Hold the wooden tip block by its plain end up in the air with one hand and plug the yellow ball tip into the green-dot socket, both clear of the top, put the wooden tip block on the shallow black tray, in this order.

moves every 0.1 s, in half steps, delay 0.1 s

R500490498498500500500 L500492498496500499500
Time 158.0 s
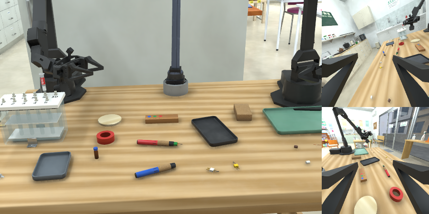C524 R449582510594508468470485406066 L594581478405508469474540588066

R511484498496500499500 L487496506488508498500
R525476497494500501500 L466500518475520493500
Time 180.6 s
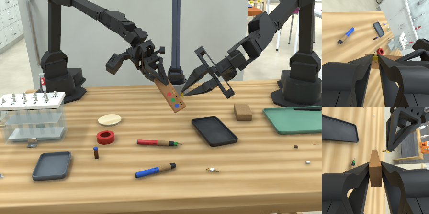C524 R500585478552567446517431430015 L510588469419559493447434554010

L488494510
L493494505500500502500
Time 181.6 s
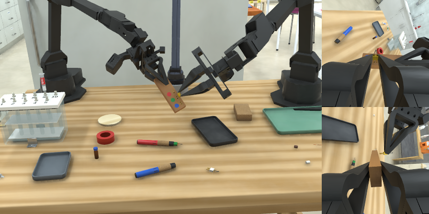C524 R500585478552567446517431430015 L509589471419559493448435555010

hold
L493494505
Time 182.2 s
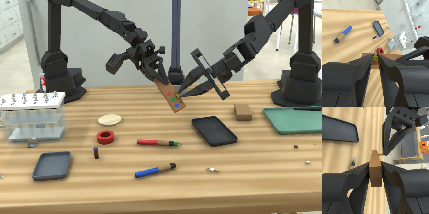C524 R500585478552567446517431430015 L508590471419558493448434554010

R495452495 L489496514502502502500
R492446488493502493500 L485502526504504503500
R483440480492504490500 L478508540506508501500
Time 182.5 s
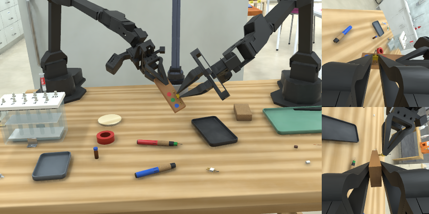C524 R500585478551567447517431430015 L508590471419558493448434554010

R476432469488508489500 L473514556508510500500
R468424457486510487500 L468518571510514500500
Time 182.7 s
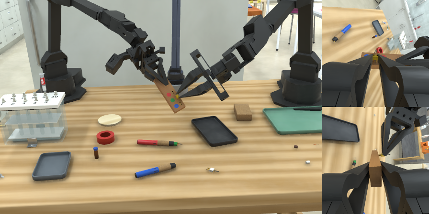C524 R500585478551567447517431429015 L508590472419558494448433553010

R460416447482512486500 L462524588513518498500
R455412440483514484500 L459526596511520498500
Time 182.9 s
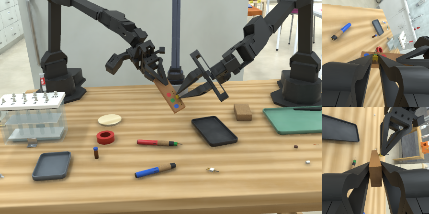C524 R500585478551567447517431429016 L508591473418558494448432551010

R452408435 L455526601511522498500
R451408437483514484500 L455522601509522498500
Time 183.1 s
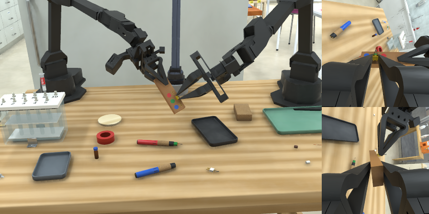C524 R500585478551567447517431430016 L508592473418557495448430550010

L453522601509522498500
L456522599
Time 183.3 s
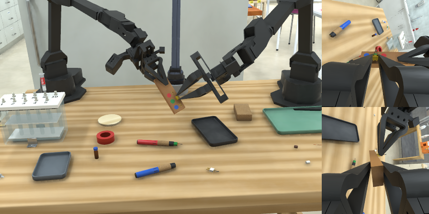C524 R500585478552567447517431430016 L507592473418557495449430549010

hold
hold
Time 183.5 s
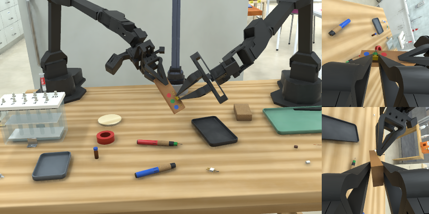C524 R500585478552567447517431430016 L507593474418557496449429548010

R450406435 L458520600511522498500
R448404433481516484500 L459522602515520499500
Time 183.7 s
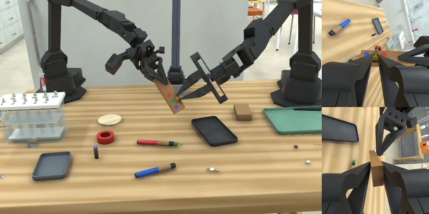C524 R500585478552567447517431430016 L507593474418556496449429548010

R448404431 L459522604515520499500
L459522602
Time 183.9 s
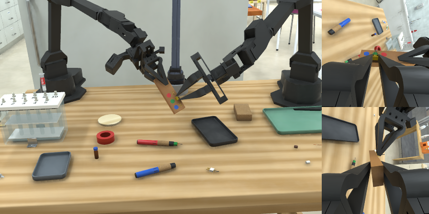C524 R500585478552567447517431429017 L507593474417555496449427545010

hold
hold
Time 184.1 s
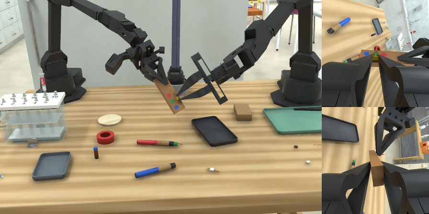C524 R500585478552567447517431430017 L507593474417555496449426544010

hold
R466420455486510487500 L471504553495518495500
R484436478490504490500 L484486507485514493500
R495448495491502492500 L496478479481508494500
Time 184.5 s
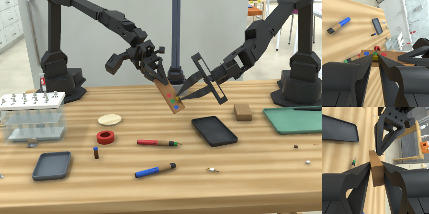C524 R500585478552567447517431429017 L507593474417556496449427545010

R504456509493498495500 L508472461482502497500
R507458514 L511476464
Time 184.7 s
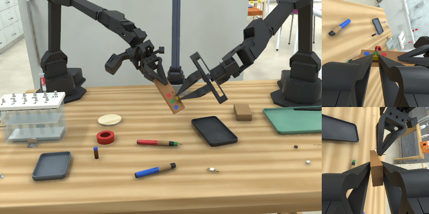C524 R500585477551567446516431429016 L507592473418557495449431551010

hold
R508456512 L509484475
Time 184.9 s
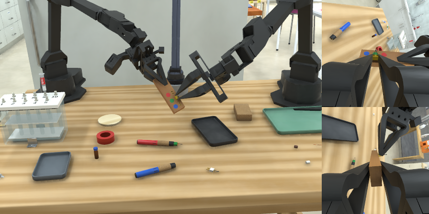C524 R500585477551567446516431429015 L507591472419558495449432553010

R505452505493498495500 L507486483497496504500
R505450505 L507486485
hold
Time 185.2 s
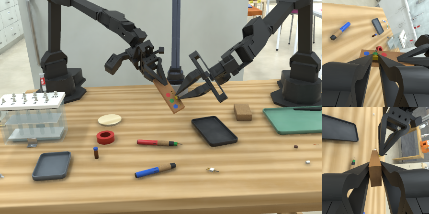C524 R500585477551567446516431429015 L507591472419558496449433553010

L507486485
R505450503491498492500
